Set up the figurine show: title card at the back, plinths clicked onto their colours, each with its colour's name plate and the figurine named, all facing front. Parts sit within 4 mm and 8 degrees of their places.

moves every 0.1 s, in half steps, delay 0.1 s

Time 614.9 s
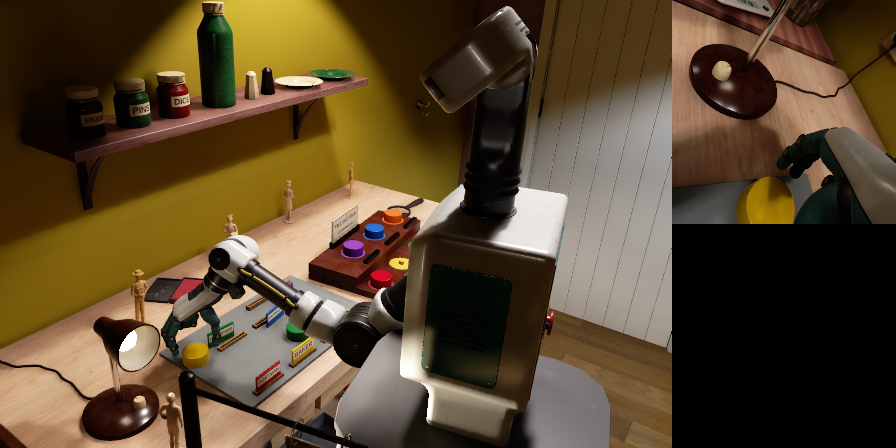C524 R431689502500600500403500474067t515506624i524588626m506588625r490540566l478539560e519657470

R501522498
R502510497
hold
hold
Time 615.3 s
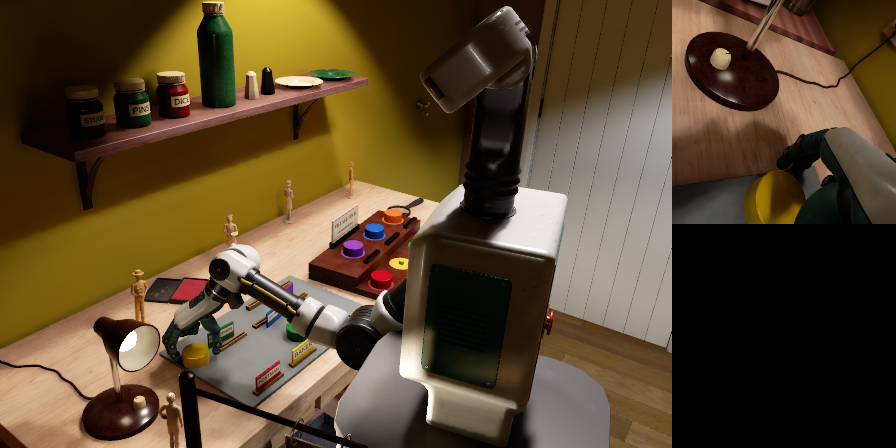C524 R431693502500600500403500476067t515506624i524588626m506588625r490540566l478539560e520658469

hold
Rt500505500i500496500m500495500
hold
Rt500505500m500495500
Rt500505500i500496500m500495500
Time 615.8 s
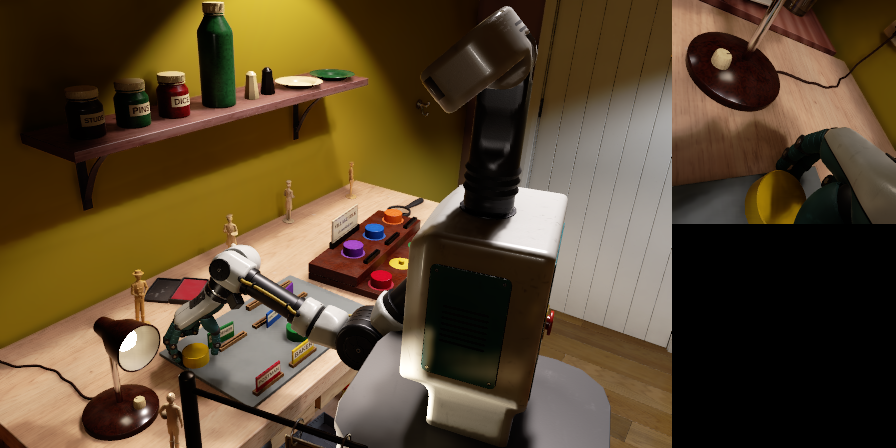C524 R431693502500600500403500476058t515510624i524584626m506583625r490540566l478539560e520658469

Ri500496500m500495500
Rt500504500i500495500m500495500
Rt500499500i500495500m500501500
Ri500494500m500501500
Rt500501500i500499500m500499500
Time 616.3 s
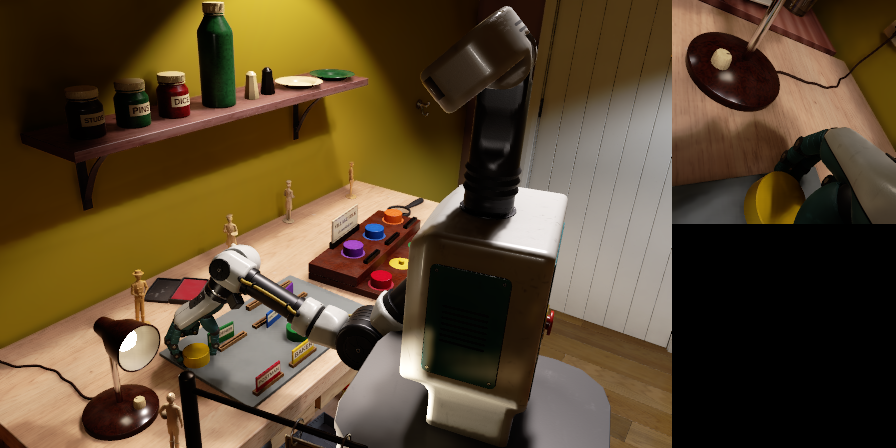C524 R431693502500600500403500476053t515512624i524579626m506580625r490540566l478539560e520658469

Rt501514499i499496499m500493499r500500499l501500499
Rt502526496i498490498m500488497r500500497l501500497
Rt502533492i498485497m500485496
Ri499484497m500485496r500500497l501500497
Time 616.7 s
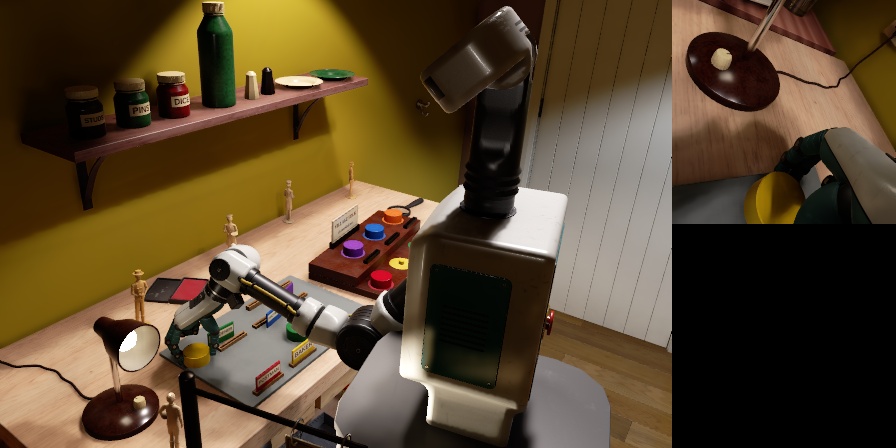C524 R431693502500600500403500476049t515515624i524578625m506579625r490540564l479539558e520658469

Rt502532492i499483497m500483496r500500497l501500497
hold
Rr500500497l500500498
Rm499483495r500500497l500500498
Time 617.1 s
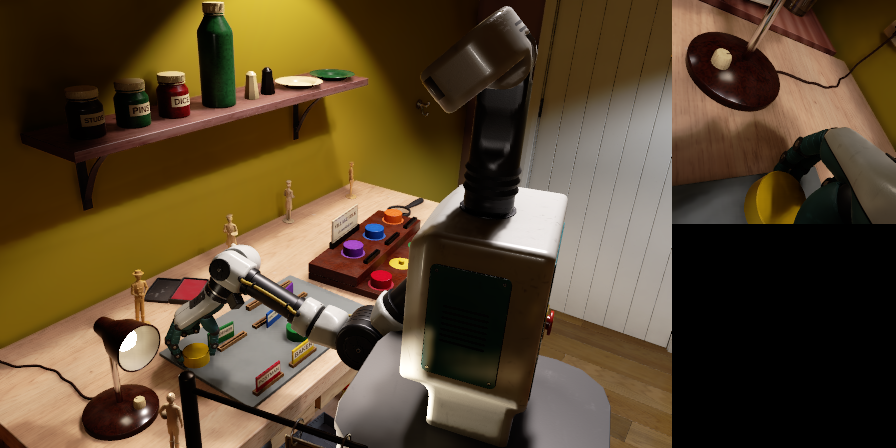C524 R431693502500600500403500476048t515515624i525577625m506578625r490540561l480539555e520658469

hold
Rr500501498l500501498
R500486497
R500470497
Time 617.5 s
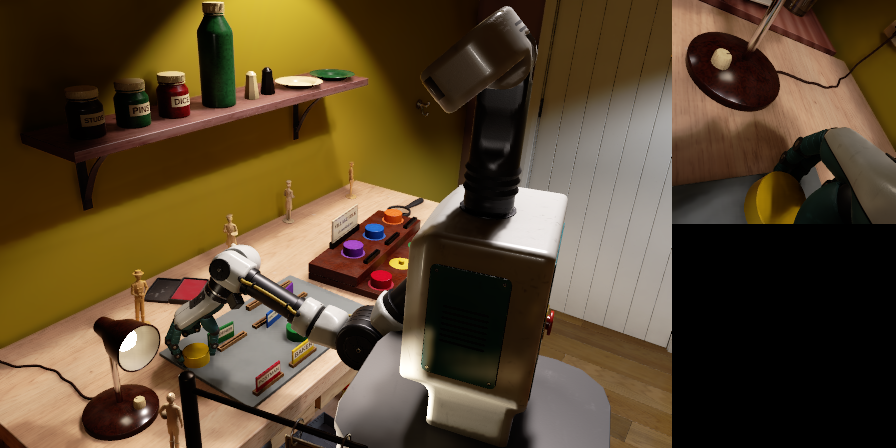C524 R431693502500600500403500476048t515515624i524577625m506578625r491540558l479540552e520658469

R500442497502496501500r499501499l500501499
R503418500500492500500
R517402514500490500500
R535402533500488500500r500501499l500501499
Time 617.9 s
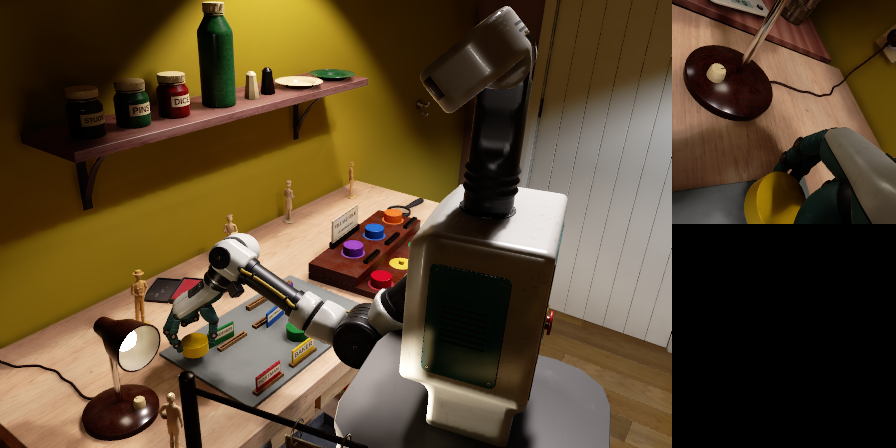C524 R431682502500600500404500472048t515515624i524577625m506578625r490541557l478541551e517656471

R559426557500488500500
R577452573500486500500
R590476583500488500500
R591488585500488500500
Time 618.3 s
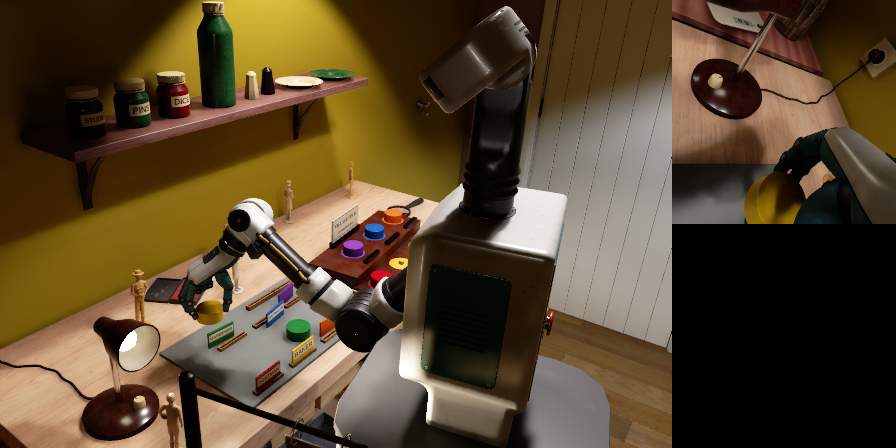C524 R443669513500600500406500465048t515515624i524577625m506578625r490542556l478542551e526656488

R590496583498488499500
R588496582498486499500
R590496583500486500500
R590496583500488500500
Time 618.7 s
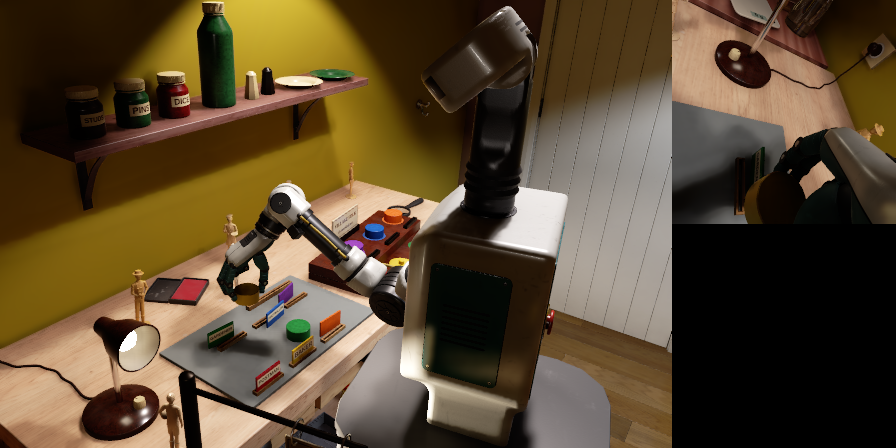C524 R460669530500600500410500457048t515515624i524577625m506578625r490542556l478542551e545652508

R590496586500488500500
R588496585500488500500
R590496583500488500500
R588496582500488500500
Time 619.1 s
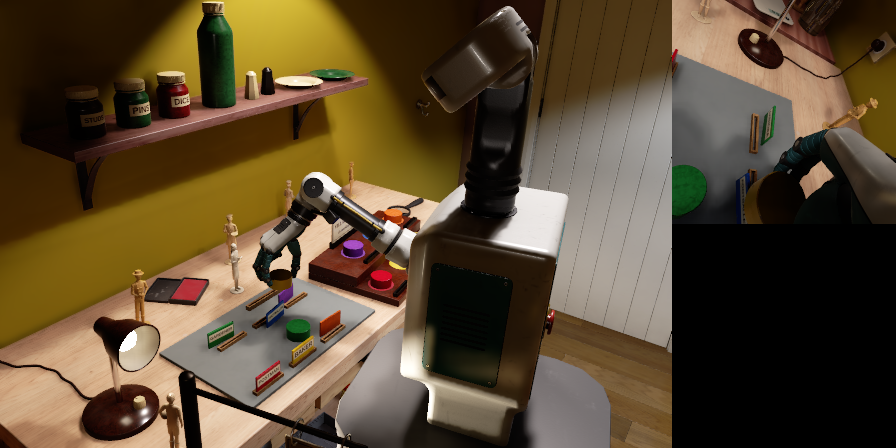C524 R477669547500600500414500449048t515515624i524577625m506578625r490542556l478542551e564641523

R590496583500486500500
R590496583500486500500
R590496583500488500500
R588496582501488498500
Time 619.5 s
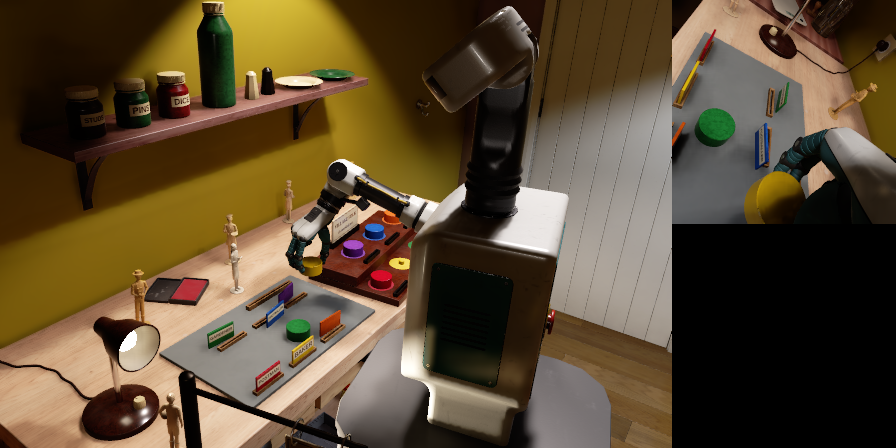C524 R494669564499600500418500442048t515515624i524577625m506578625r490542556l478542551e574628531

R580496576501488498500
R569494564500490500500
R553496546498492499500
R535496530
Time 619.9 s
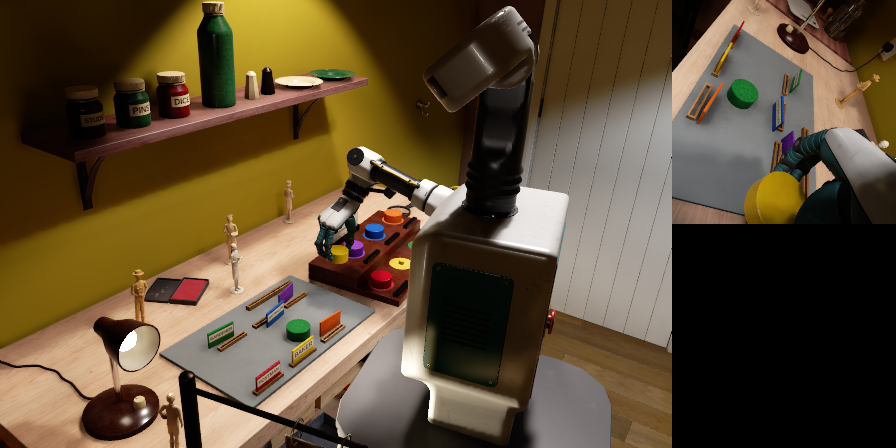C524 R509669578499600500423499437048t515515624i524577625m506578625r490542556l478542551e574623533

R517498514501498498500
R506496502
hold
hold
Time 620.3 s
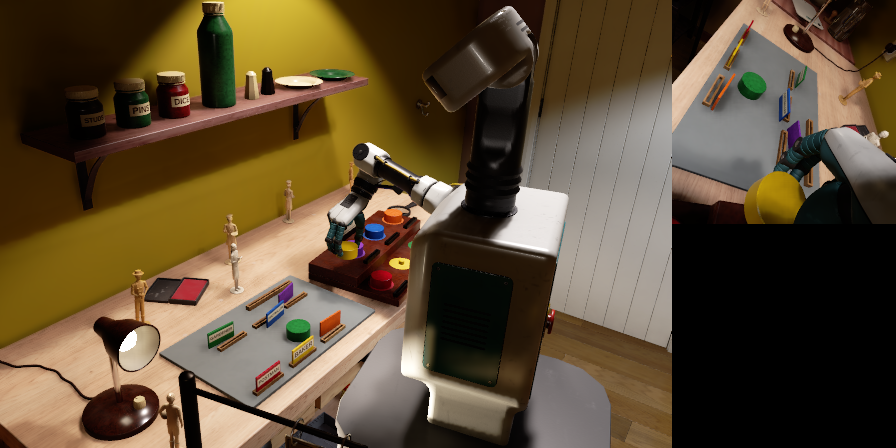C524 R512669582500600500424500435048t515515624i524577625m506578625r490542556l478542551e573622534

hold
B499499500
B497495500
B494489500
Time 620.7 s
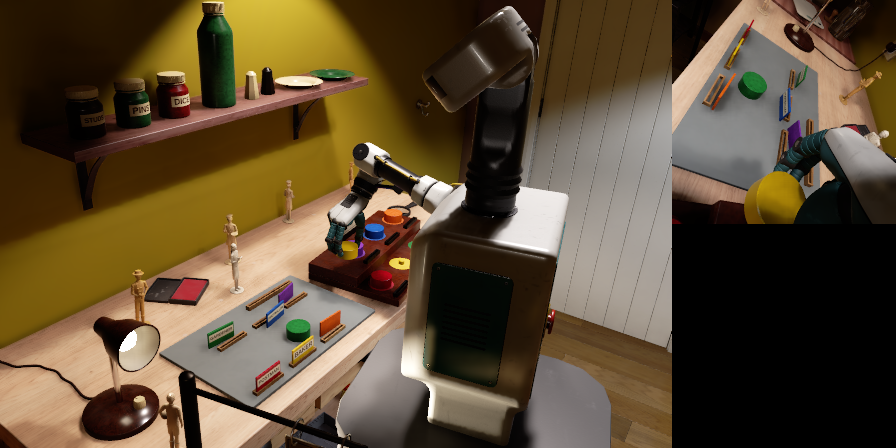C524 R513669582500600500424500435048t515515624i524577625m506578625r490542556l478542551e573622534

B490483500
B487478499
B484474499
B482471499
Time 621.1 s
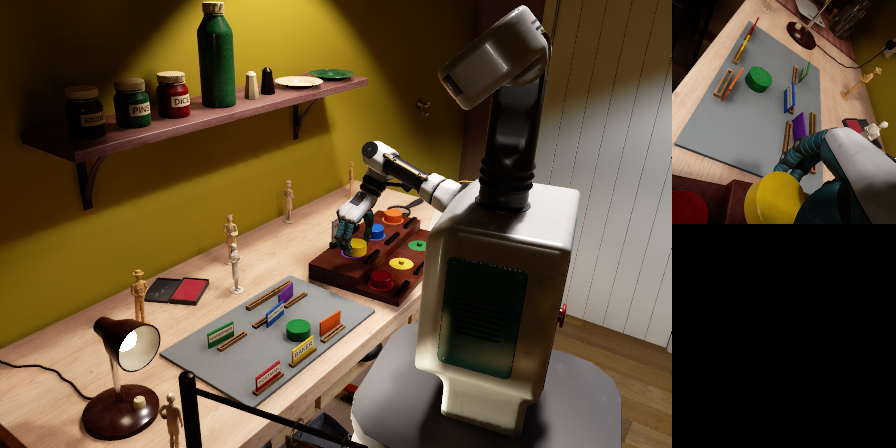C524 R522669588500600500424500436048t515515624i524577625m506578625r490542556l478542551e582622540

B480468500
B480467500
B480467499
B480467499
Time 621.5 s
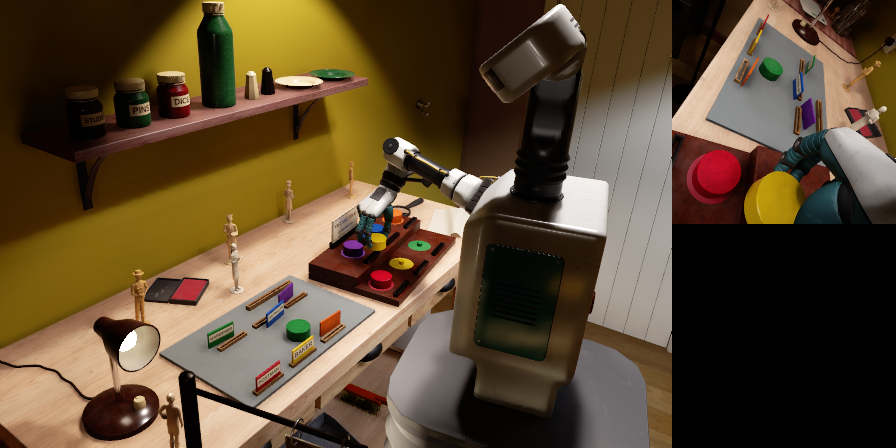C524 R535669597500600500424500436048t515515624i524577625m506578625r490542556l478542551e595622549

B481468499
B483471499
B485475499
B487479500
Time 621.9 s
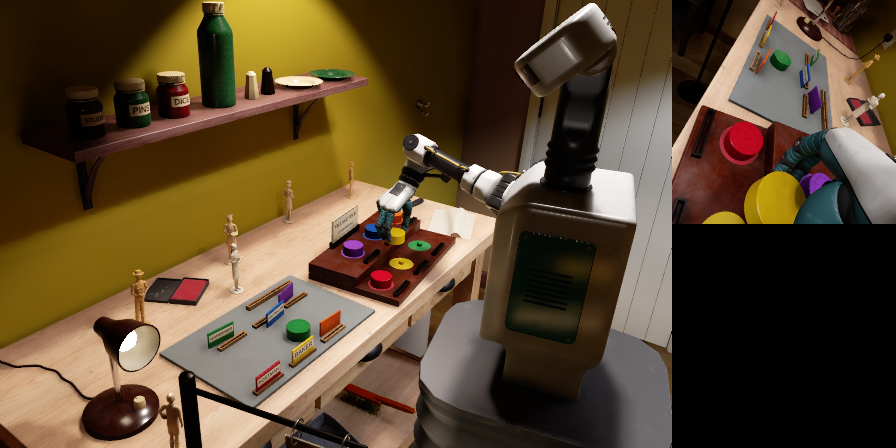C524 R548669606500600500423500436048t515515624i524577625m506578625r490542556l478542551e608622557

B490485500
B494490500
B497495500
hold
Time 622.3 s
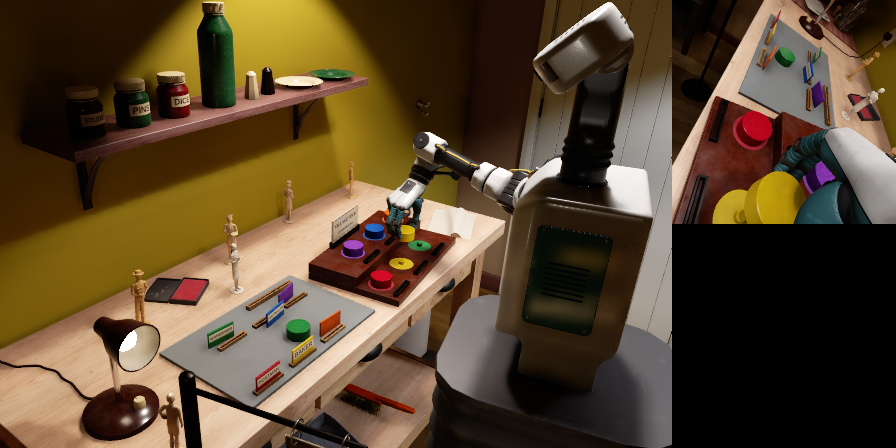C524 R552669609500600500423500436048t515515624i524577625m506578625r490542556l478542551e612622560

hold
hold
hold
hold
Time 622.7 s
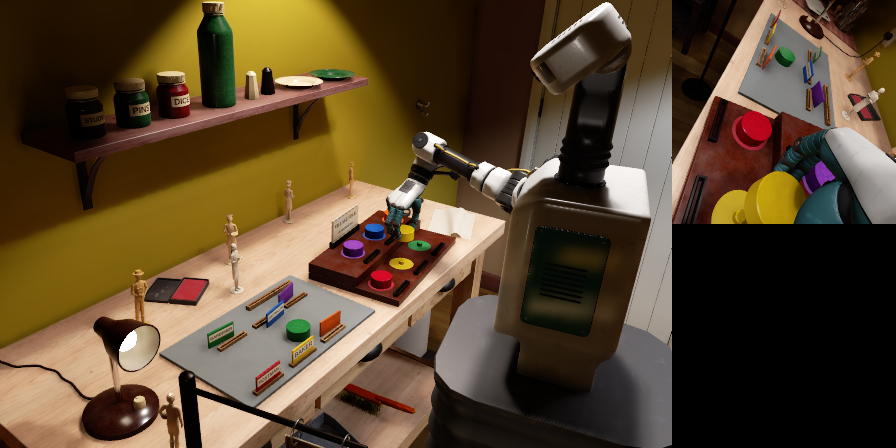C524 R552669608500600500423500436048t515515624i524577625m506578625r490542556l478542551e612622560

R502508497
R501524496
R501544493502500501500
R499556494
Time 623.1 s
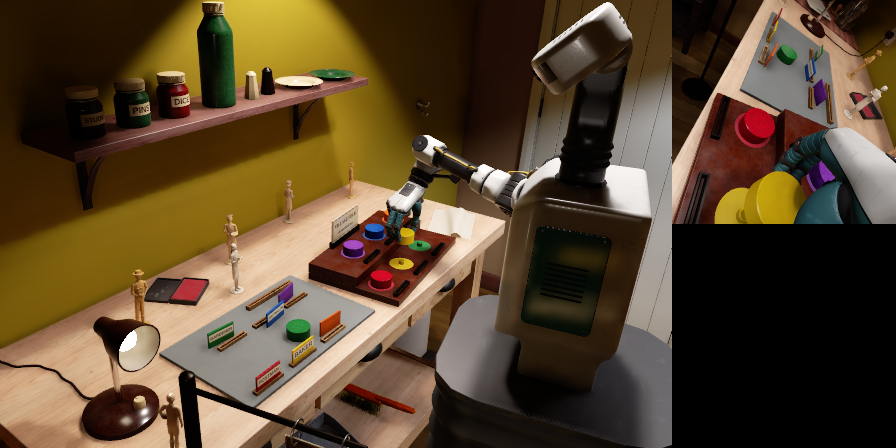C524 R552674608500600500423500436048t515515624i524577625m506578625r490542556l478542551e611624560

R501558496500500503500
R501550496
R501532496502500501500
R501518496
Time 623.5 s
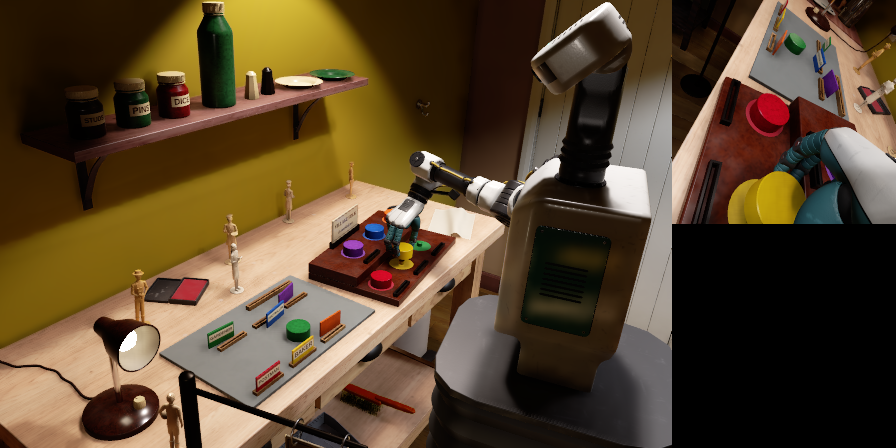C524 R552684608498600500423499436048t515515624i524577625m506578625r490542556l478542551e609628558

R501506496
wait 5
R501494496
hold
hold
